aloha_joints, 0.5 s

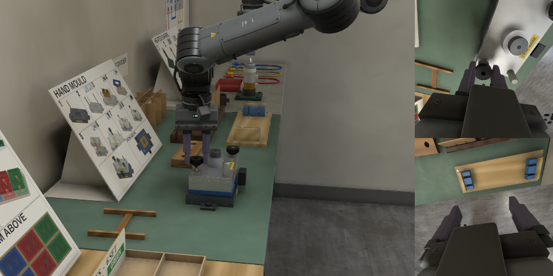R joints -30 7 -12 133 1 -103 12, 250 -199 283, 0 0 -100, 0 -100 0, 94. L joints 1 37 -23 85 -63 -50 3, 337 325 108, 0 -1 -100, -99 -16 0, 31. Torso joints 727. Base. Camera 148 1473 536, 13 -94 -31, -99 -14 1
[0.014, 0.649, -0.405, 1.486, -1.094, -0.878, 0.054, 0.33, -0.516, 0.123, -0.201, 2.327, 0.026, -1.798, 0.210, 1.00, 0.727, 0.000, 0.000, 0.000]

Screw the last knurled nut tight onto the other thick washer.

[0.016, 0.644, -0.425, 1.457, -1.044, -0.867, 0.016, 0.00, -0.517, 0.123, -0.200, 2.327, 0.026, -1.798, 0.209, 1.00, 0.727, 0.000, 0.000, 0.000]
